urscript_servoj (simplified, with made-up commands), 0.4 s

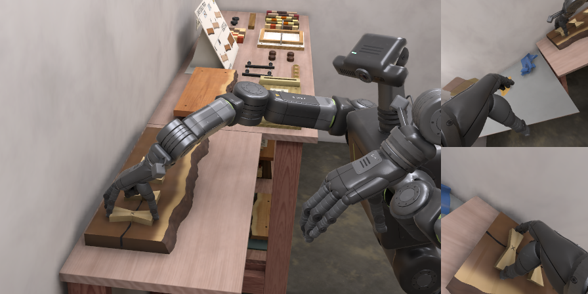R joints 114 -3 -95 55 -112 78 -109, 680 56 50, 0 1 -100, 98 -18 -1, 94, tips 15 -7 124, 24 102 125, 6 102 125, -10 43 56, -22 42 51. L joints 58 113 5 105 115 -97 16, 307 447 291, 0 0 -100, -100 0 0, 96, tips 15 12 123, 21 -106 124, 4 -106 125, -13 -107 122, -28 -104 102. Torso joints 146. Base. Camera 548 1131 779, -6 -89 -46, -100 5 3
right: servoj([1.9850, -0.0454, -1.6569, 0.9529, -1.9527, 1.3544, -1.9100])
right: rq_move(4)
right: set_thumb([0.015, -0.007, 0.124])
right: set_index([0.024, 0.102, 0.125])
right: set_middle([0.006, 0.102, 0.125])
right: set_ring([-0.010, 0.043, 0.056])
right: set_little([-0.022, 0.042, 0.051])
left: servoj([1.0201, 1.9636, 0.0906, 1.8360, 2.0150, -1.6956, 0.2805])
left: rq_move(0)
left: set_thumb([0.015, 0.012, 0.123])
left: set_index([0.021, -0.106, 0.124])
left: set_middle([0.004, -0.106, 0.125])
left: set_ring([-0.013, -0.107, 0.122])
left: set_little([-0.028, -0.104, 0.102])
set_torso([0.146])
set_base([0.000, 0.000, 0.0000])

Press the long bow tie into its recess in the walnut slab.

right: servoj([1.9667, -0.0470, -1.6683, 0.9533, -1.9590, 1.3430, -1.9027])
right: rq_move(43)
right: set_thumb([0.017, 0.046, 0.120])
right: set_index([0.022, 0.075, 0.128])
right: set_middle([0.006, 0.077, 0.124])
right: set_ring([-0.011, 0.044, 0.055])
right: set_little([-0.022, 0.042, 0.050])
left: servoj([1.0121, 1.9659, 0.0951, 1.8318, 2.0162, -1.6930, 0.2783])
set_torso([0.145])
set_base([0.000, 0.000, -0.0003])
